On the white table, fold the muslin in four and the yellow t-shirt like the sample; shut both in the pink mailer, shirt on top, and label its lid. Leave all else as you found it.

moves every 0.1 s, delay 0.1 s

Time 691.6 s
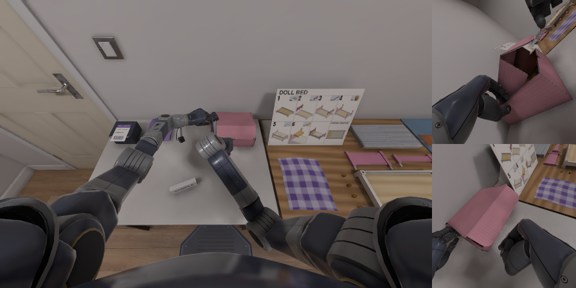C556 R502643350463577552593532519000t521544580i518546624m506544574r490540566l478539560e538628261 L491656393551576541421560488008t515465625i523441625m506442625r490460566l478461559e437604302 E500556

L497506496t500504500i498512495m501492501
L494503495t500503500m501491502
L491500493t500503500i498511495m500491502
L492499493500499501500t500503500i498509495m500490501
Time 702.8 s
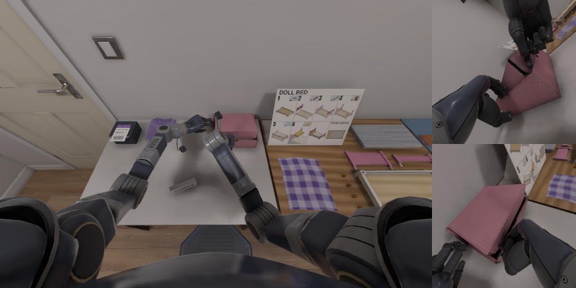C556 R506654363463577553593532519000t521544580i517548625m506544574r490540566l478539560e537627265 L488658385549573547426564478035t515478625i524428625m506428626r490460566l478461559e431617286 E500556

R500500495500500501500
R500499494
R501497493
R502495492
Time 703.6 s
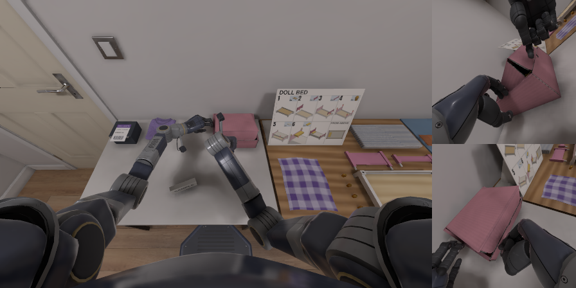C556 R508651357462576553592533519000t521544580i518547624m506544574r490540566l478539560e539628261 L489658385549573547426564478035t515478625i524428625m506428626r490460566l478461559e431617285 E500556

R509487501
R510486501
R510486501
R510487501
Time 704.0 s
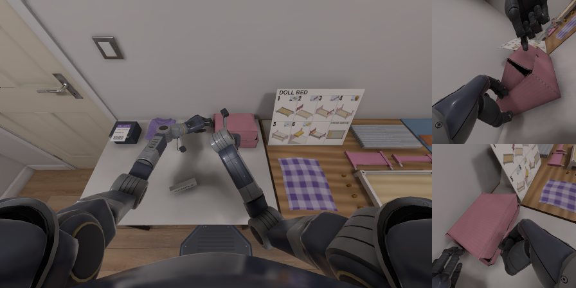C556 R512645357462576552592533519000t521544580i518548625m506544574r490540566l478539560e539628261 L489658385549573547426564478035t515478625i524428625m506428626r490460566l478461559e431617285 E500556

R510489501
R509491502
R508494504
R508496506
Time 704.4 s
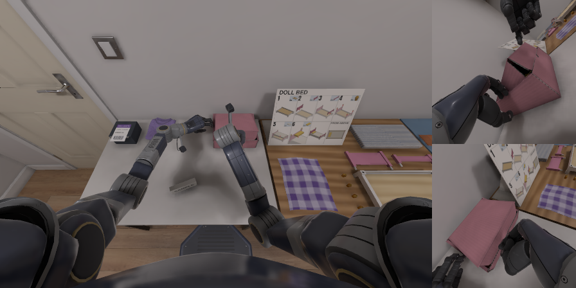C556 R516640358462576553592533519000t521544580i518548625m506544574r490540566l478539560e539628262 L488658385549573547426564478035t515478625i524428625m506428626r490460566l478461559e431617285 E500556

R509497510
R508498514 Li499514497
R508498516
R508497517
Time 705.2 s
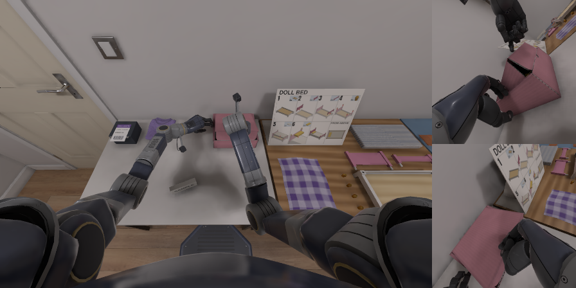C556 R523638369462576552592533519000t521544580i518548625m506544574r490540566l478539560e537625270 L488658385550573547426564478035t515478625i524428625m506428626r490460566l478461559e431617285 E500556

R506509497
R505513495 L500507498
R503515495
R501515495 Li500513497
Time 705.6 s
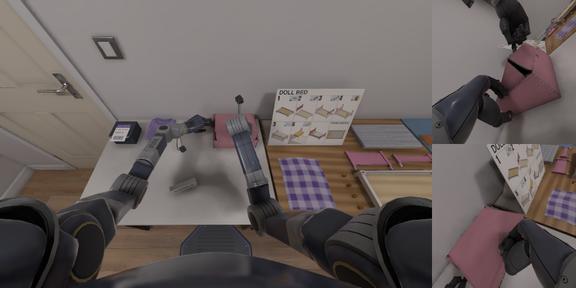C556 R525641369462576552592533519000t521544580i518548625m506544574r490540566l478539560e539626268 L488658385549573547426564478035t515478625i524429625m506428626r490460566l478461559e431617285 E500556

R500515495i499501500
R500514496
R500513497
R500512497
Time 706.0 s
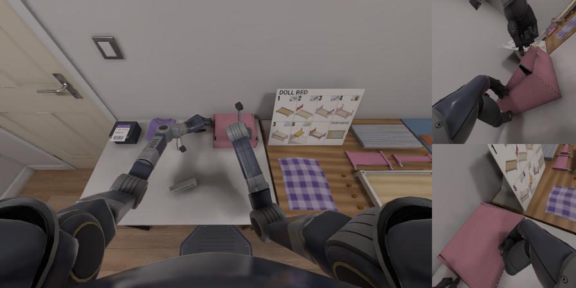C556 R525648367462576553592533519000t521544580i518546624m506544574r490540566l478539560e541628264 L488658385549573547426564478035t515478625i524429625m506428626r490460566l478461559e431617285 E500556

R500509498i499503501
R500507499
R500505499
R500504499i499504501 Li498512498
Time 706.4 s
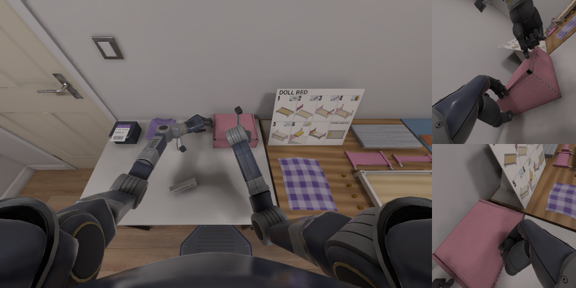C556 R525652366462576553592533519000t521544580i517546624m506544574r490540566l478539560e541628262 L488658385549573547426564478035t515478625i524429625m506428626r490460566l478461559e431617285 E500556

hold
hold
R501500500i499505501 L500508498i499512497
hold
Li500512497
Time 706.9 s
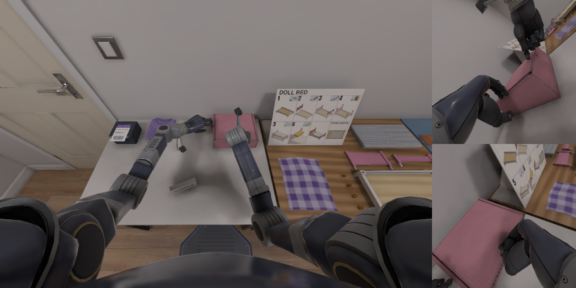C556 R525653366462576553592533519000t521544580i517547624m506544574r490540566l478539560e542628262 L489658385549573547426564479035t515478625i523428626m506428626r490460566l478461559e431617285 E500556

R500503500
R500505500i499506502
R500504500
R500502500
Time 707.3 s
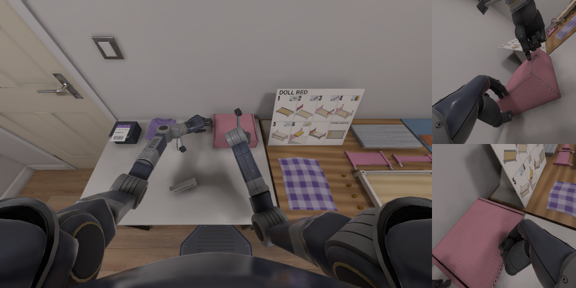C556 R525654366462576552592533519000t521544580i517548625m506544574r490540566l478539560e542628262 L488658385549573547426564478035t515478625i523428625m506428626r490460566l478461559e431617285 E500556

R501502499
R501503499
R501504500i499502500
R500504500
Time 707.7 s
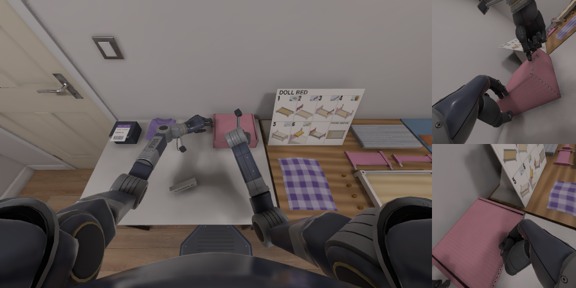C556 R525655366462576553592533519000t521544580i517549625m506544574r490540566l478539560e542628262 L488658385549573547426564478035t515478625i523428625m506428626r490460566l478461559e431617286 E500556

R499504499i499502500
R499504499499500500500i499503501 Li500511497
R498504499i499504502
R498505499i499503501
hold
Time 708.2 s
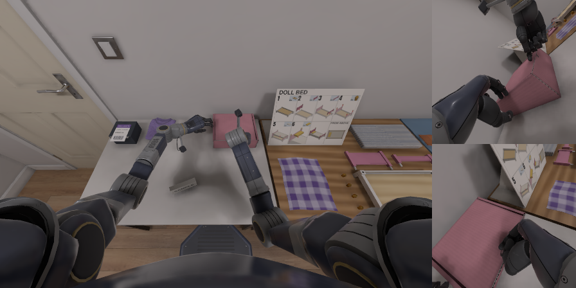C556 R526655367462576553593533519000t521544580i517547624m506544574r490540566l478539560e542628262 L488658385549573547426564478035t515478625i524428625m506428626r490460566l478461559e431617286 E500556

Ri499502501
Ri499505502
hold
Ri498507502 L500507498
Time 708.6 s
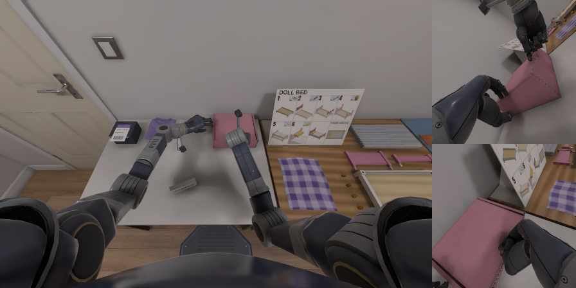C556 R525655367462576553593533519000t521544580i518545623m506544574r490540566l478539560e542628262 L488658385549573547426564478035t515478625i524428625m506428626r490460566l478461559e431617286 E500556

Ri499506502 L500505498
L498503497
Ri498507502 L496499496
Ri498509503 L495495496i499511498
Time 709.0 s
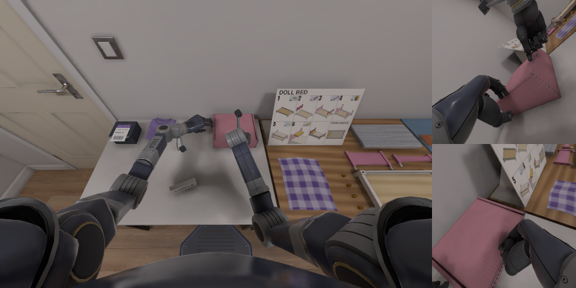C556 R525655366462576553593533519000t521544580i518545623m506544574r490540566l478539560e542628262 L488658385549574547426563478035t515478625i524429625m506428626r490460566l478461559e431617285 E500556

L493486497i500495502
R499504499i498509503 L490484497i500490503
L487483496
L485483495501499500500i500495501
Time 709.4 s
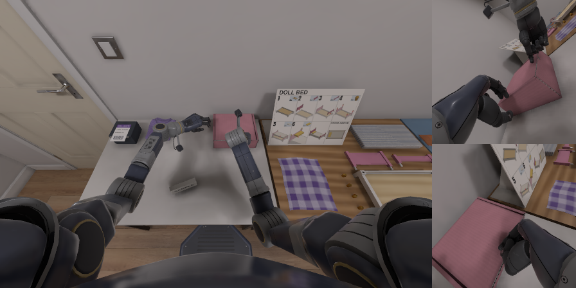C556 R525655366462576553593533519000t521544580i518546624m506544574r490540566l478539560e542628262 L485653383548574546425562478033t515478625i524433625m506428626r490460566l478461559e428618282 E500556

R498504498i498510503 L482482494501497500500i500498500
R497504497i498511503 L479483493500495499500t500501500i500498500
R496505495 L475484492500494499500
R494505493 L474485492501495500500m500499500e491505484
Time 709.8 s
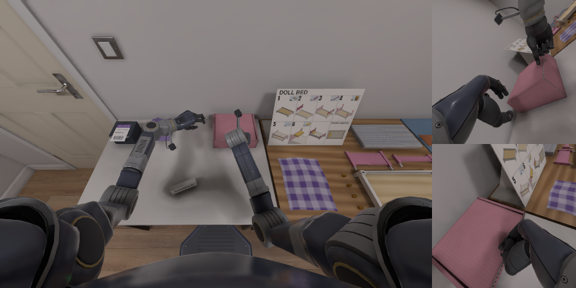C556 R525655366462576553593533519000t521544580i517547624m506544574r490540566l478539560e542629261 L477646381546574549426563475035t515478625i524428626m506428626r490460566l478461559e425620276 E500556

R492506491 L473486492501495500500e491503485
R491506490i498508502 L472488492501495499500t501501500
R491506490 L471490491501495499500
R491506490 L471492491501494499500i500499500
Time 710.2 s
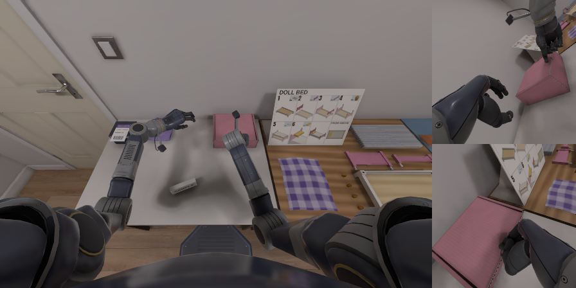C556 R523655364462576553593533519000t521544580i517550625m506544574r490540566l478539560e542629260 L465640378542573554429564470037t515479625i524427626m506427626r490460566l478461559e422622269 E500556

R491507490i498506501 L472495491501493499500
R490507490i498505501 L473497491501492499500t500501500
R490507490 L472498491501492500500
R490506490 L472498491501491500500m500499500
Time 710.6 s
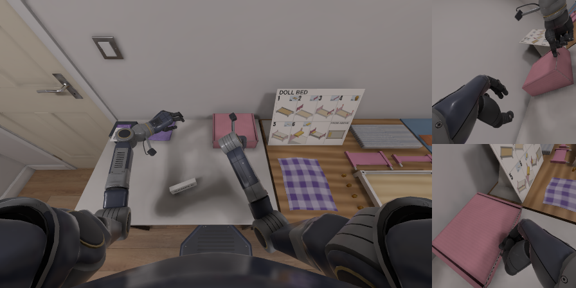C556 R519655361463576553593532519000t521544580i517549625m506544574r490540566l478539560e542629259 L452637374538571559433565464038t515480625i524426626m506427626r490460566l478461559e423625262 E500556

R491505490 L472498490501491499500
R490505491i498506501 L471498490502491499500i500499500e505504485
R490504491 L471499490502491499500
R490504491 L472499489501490499500t500501500
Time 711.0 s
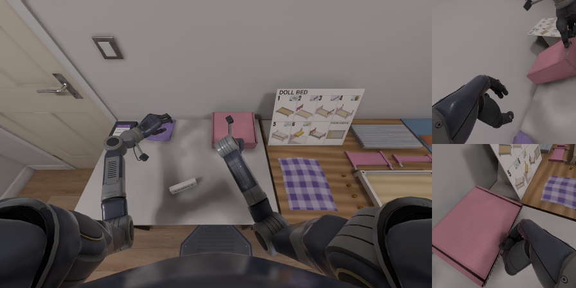C556 R516655357462576553593533519000t521544580i517549625m506544574r490540566l478539560e543629257 L439637371530570565440567457039t515480625i524426626m506426626r490460566l478461559e426627255 E500556

R491503492 L472499489501490499500
R492503492 L472498489501491499500m500499500
R492502492 L472499489501491500500
R493501493 L473499489502491500500t500501500
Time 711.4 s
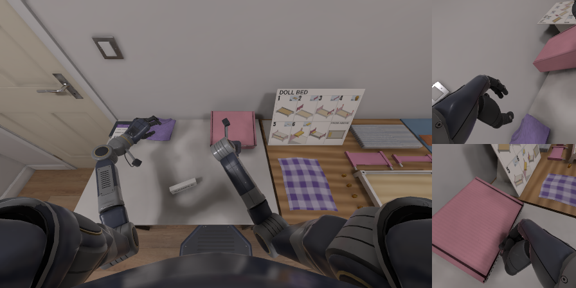C556 R513656354462576553593533519000t521544580i517549625m506544574r490540566l478539560e543630256 L426636366521568570448569450040t515481625i524425626m506426626r490460566l478461559e430629250 E500556

R495501495 L473499489502491499500
R497500496 L474498489501490499500
R499497497i499504501 L476499488501489499500
R501493498 L476500488502489499500i500499500
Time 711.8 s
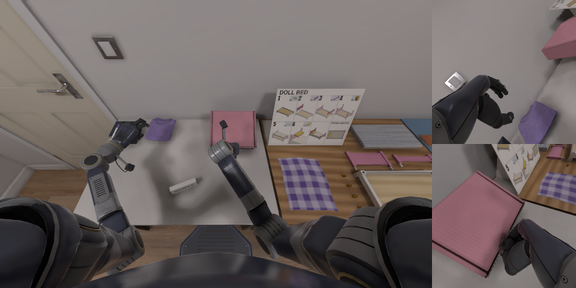C556 R511656352462576552593533519000t521544580i517550625m506544574r490540566l478539560e543630256 L413636362511566574456570444042t515482625i524425626m506425626r490460566l478461559e434630247 E500556

R503487499i499503501 L477502487502489499500
R504483500i499502501 L477504486502488499500
R506481500i500499500 L479506486502488499500
R508482500i501496499 L479507487502488499500t500501500m500499500
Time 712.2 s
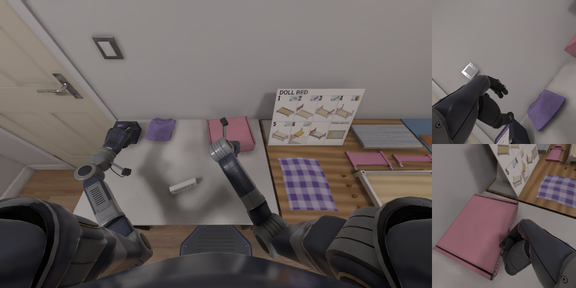C556 R511651352462577552593533519000t521544580i516552626m506544574r490540566l478539560e543630256 L402637357500564577467573440042t515482625i524425626m506425626r490460566l478461559e440631245 E500556

R511484501 L479508488502488499500
R512485502 L479510488501488499500
R514485502 L479511490501488499500
R516485503 L479511493502488499500
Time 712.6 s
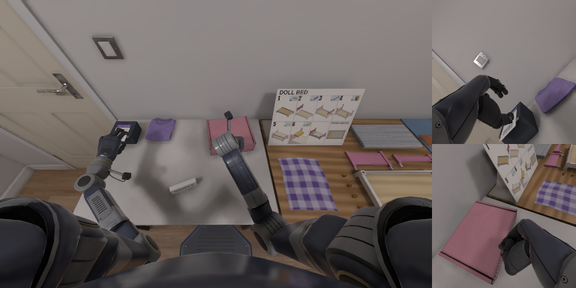C556 R515644353462576552593533519000t521544580i517549625m506544574r490540566l478539560e542629258 L392641351487562577480575436043t515482625i524425626m506424626r490460566l478461559e446631243 E500556

R517486503 L480512495502489499500
R518487504 L482513497501491499500
R521489505 L484512498501493500500
R523490505 L486511499501494500500
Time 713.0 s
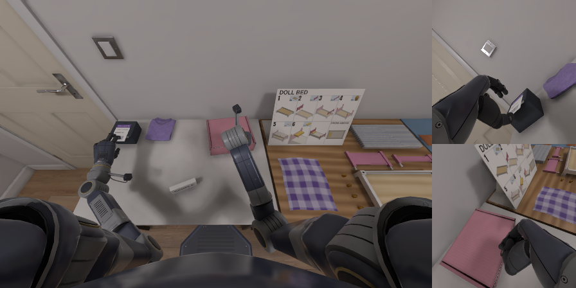C556 R522638354462576552592533519000t521544580i517548625m506544574r490540566l478539560e542629259 L382646349475561576492576436043t515482625i524425626m506424626r490460566l478461559e447631243 E500556

R523491505 L489510499501495500500
R522493505 L492508499501496500500
R518495504 L495505499
R512497502 L497503499500498500500
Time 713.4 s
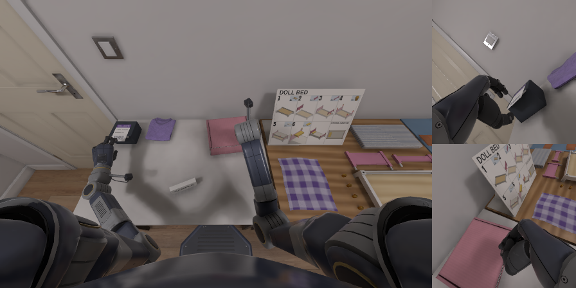C556 R532634357462577552593533519000t521544580i517548625m506544574r490540566l478539560e543629261 L377651349470560574497577437043t515482625i524425626m506424626r490460566l478461559e445631244 E500556

R506498500
L500500499
R501500499
hold
hold
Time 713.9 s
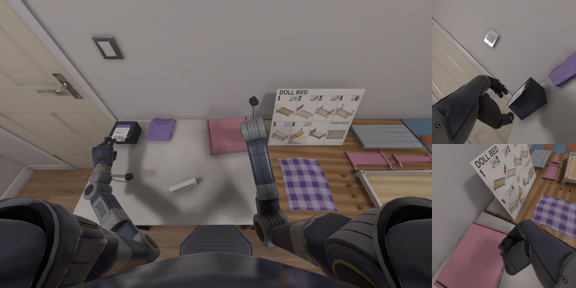C556 R535634358462576552593533519000t521544580i517548625m506544574r490540566l478539560e543629261 L376652349469560574498577437043t515482625i524425626m506424626r490460566l478461559e445631244 E500556

hold
hold
R501499498 L502498499
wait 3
L499501502
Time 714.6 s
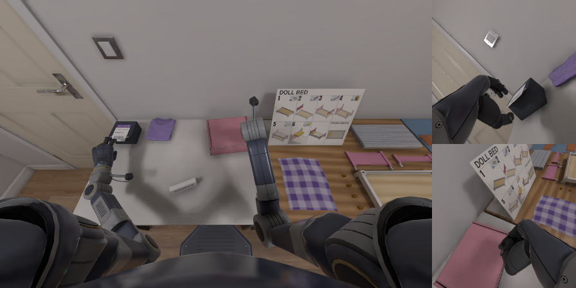C556 R535633357462576552593533519000t521544580i517548625m506544574r490540566l478539560e543629261 L376652349469560574498577437043t515482625i524425626m506424626r490460566l478461559e445631244 E500556

L498502505t500499500i500501500m500501500
L498503509
L497503511501500499500t500498500i500502500
L497503512m500502500
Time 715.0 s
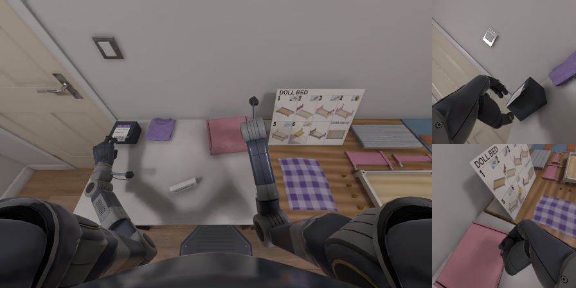C556 R535633357462576552593533519000t521544580i517548625m506544574r490540566l478539560e543629261 L375653352469560574498577437042t515482625i524425626m506425626r490460566l478461559e442631245 E500556

L497503512e485499504
L497503513t500495499i500503499m500504499
L496502512t500496500i500503500
L498502513500500499500t500496499i500503499
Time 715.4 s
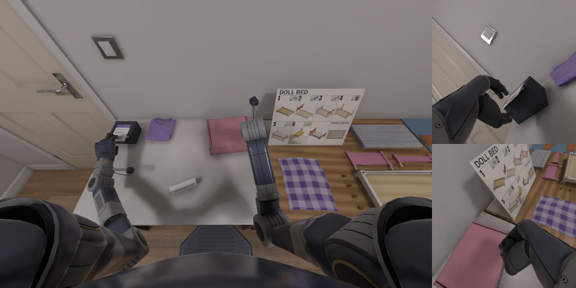C556 R535633357462576552593533519000t521544580i517548625m506544574r490540566l478539560e543629261 L373655358469560574499578437035t515478624i524428625m506428625r490460566l478461559e436630247 E500556

L498502512t501491498i500505499m500505499r500500497l501500498
L498501510t500499500i500501500m500501500r499500500l501500500
L499500507t500493499i500503500m500503499r500500499l500500499
Lt500501500i500499500m501500500r500500502l500500501
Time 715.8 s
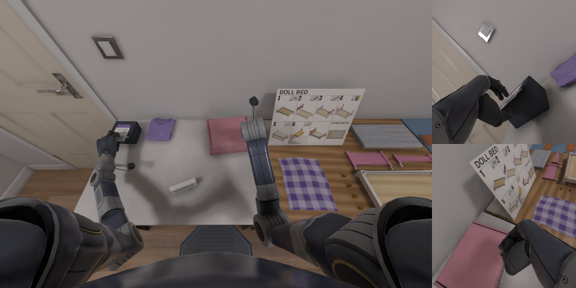C556 R535633357462576552593533519000t521544580i517548625m506544574r490540566l478539560e543629261 L372656364470560574500578437027t516473623i524431625m506431625r490460565l479461559e432629250 E500556

Lt500503501m500499501
hold
Lt500499501i500503501m500504501
Lt500496500i500503501m500505500
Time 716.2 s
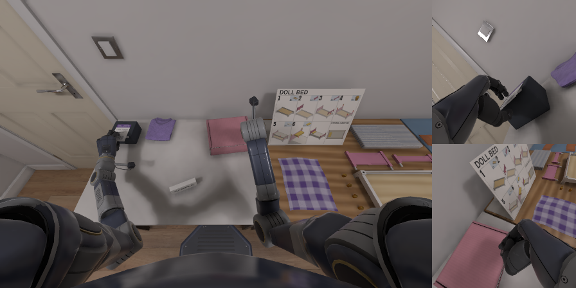C556 R535633357462576552593533519000t521544580i517548625m506544574r490540566l478539560e543629261 L372656364470560574500578437029t515475624i524431625m506431625r490460566l479461559e431629251 E500556

Lt500495500i500504500m500506500
Lt500496500i500506500m500506500
Lt500496500m500505500
Lt499496500i500505500m500506500
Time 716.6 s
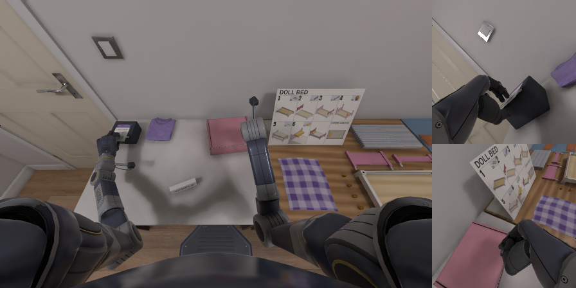C556 R535633357462576552593533519000t521544580i517548625m506544574r490540566l478539560e543629261 L372656364470560574500578437017t516469624i524437626m506439626r490460566l479461559e431629251 E500556

Lt499496500i500506500m500506500
Lt500496500i500506500m500506500
Lt500496500i500504500m500506500
Lt500499500m500502499
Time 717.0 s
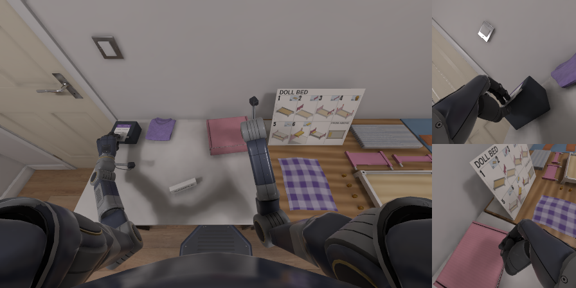C556 R535633357462576552593533519000t521544580i517548625m506544574r490540566l478539560e543629261 L372656364470560574500578437007t515466625i524442626m506445626r490460566l479461559e431629251 E500556

Lt501492497i499505498m500505497r500500499l500500499
Lt502484494i498509496m499508495r500500497l500500497
Lt502480492i498512495m499511494l501500497
Lt502484494m499512494r500500497
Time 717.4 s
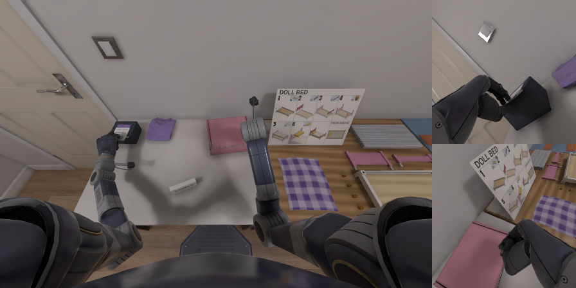C556 R535633357462576552593533519000t521544580i517548625m506544574r490540566l478539560e543629261 L372655364470559575500578438000t515460623i524444625m506445626r490460564l479461557e431629251 E500556

Lt502487495m499512493r500500497l501499498
Lr500500497l500500498
Lr500500497l500500498
Li497511496r500500497l500500498
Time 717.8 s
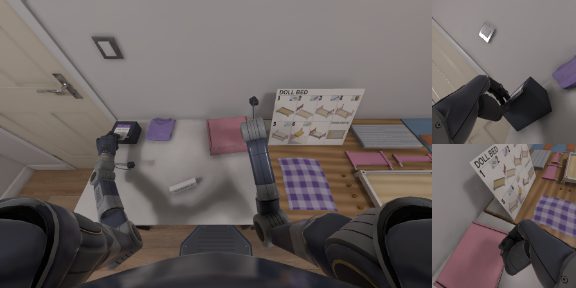C556 R535633357462576552593533519000t521544580i517548625m506544574r490540566l478539560e543629261 L372655364470559575500578438000t515459622i525445625m506446625r490460561l479460555e431629251 E500556

Ll500499498
Lr500499498l500499498
hold
L501502499
L501501499i497511495r499499498l500499499
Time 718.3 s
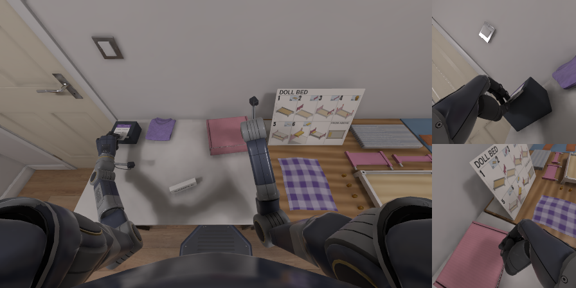C556 R535633357462576552593533519000t521544580i517548625m506544574r490540566l478539560e543629261 L372655364470559575500578438000t515459622i524445625m506446625r491459558l479459552e431629251 E500556

L501499499
L501497499
L501496499i498510496m500510495r500498499
L501495498
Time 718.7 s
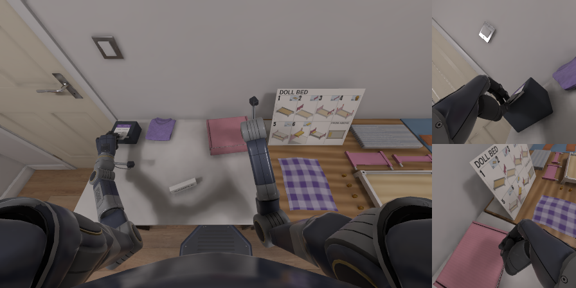C556 R535633357462576552593533519000t521544580i517548625m506544574r490540566l478539560e543629261 L372654364470559574500578438000t515459622i523446625m506448624r490458556l478458551e431629250 E500556

L501493498
L501492498
L501493498
L501493499m499508496
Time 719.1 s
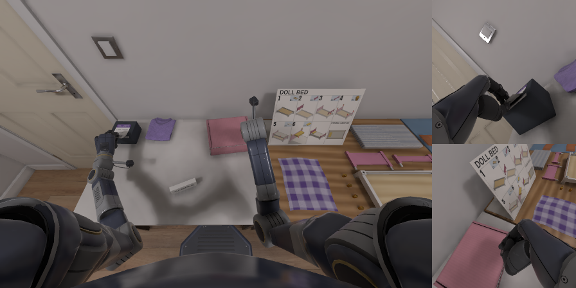C556 R535633357462576552593533519000t521544580i517548625m506544574r490540566l478539560e543629261 L372652364470560574500578437000t515459622i523448624m507449624r490457556l478458551e432629250 E500556

L501493500t501492498i499505499m499505498
L500493500
L500493500i499505498
L501493500m499506497
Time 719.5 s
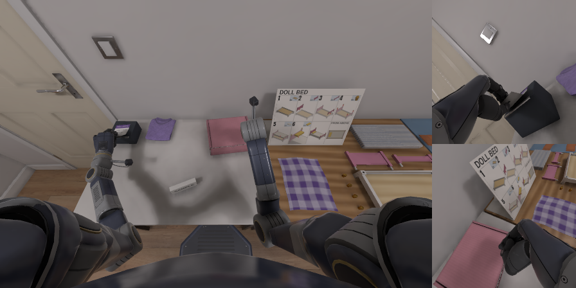C556 R535633357462576552593533519000t521544580i517548625m506544574r490540566l478539560e543629261 L372650365470560574500578437000t515459623i523448625m507449624r490457556l478458551e431629250 E500556

L501494499t501490497i499506498m499507497
L501495499
L501496499
hold
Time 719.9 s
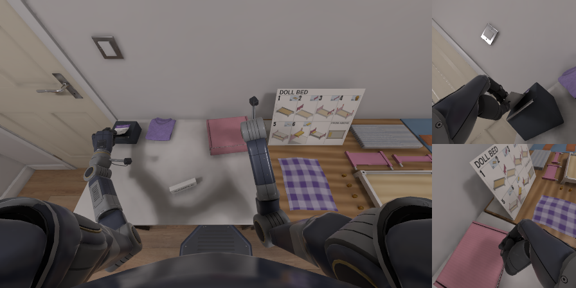C556 R535633357462576552593533519000t521544580i517548625m506544574r490540566l478539560e543629261 L372647365470560574500578437000t515459623i524448625m506449625r490457556l478458551e431629249 E500556

hold
L501496499
L501493498500501501500
L501489497
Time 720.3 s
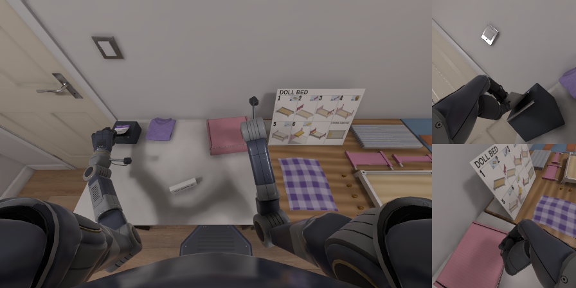C556 R535633357462576552593533519000t521544580i517548625m506544574r490540566l478539560e543629261 L372646365470560574500578437000t515459624i524448625m506449625r490457556l478458551e431629249 E500556

L502485496500502500500
L503481495e496499494
L505478495500503500500
L507476495500503500500
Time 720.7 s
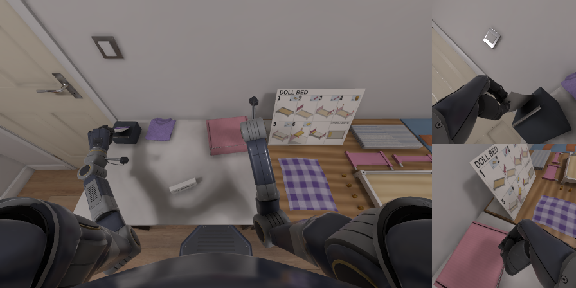C556 R535633357462576552593533519000t521544580i517548625m506544574r490540566l478539560e543629261 L373641364471560575498578437000t515459624i524448625m506449625r490457556l478458551e431629247 E500556

L510477496500504500500t500489496m500507496
L513481497500507500500
L516485499501510500500
L520488500501511500500
